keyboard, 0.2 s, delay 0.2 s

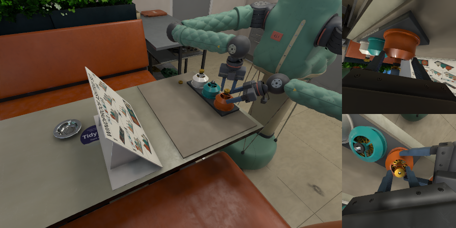R 280 478 701, 0 100 0, 95 0 -32, 37. L 300 513 690, -77 56 31, -38 1 -93, 73. Base. Camera 1351, 1 68 74, 100 -1 0

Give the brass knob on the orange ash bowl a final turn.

R> a1 r4 w1 q11 L> r3 z13
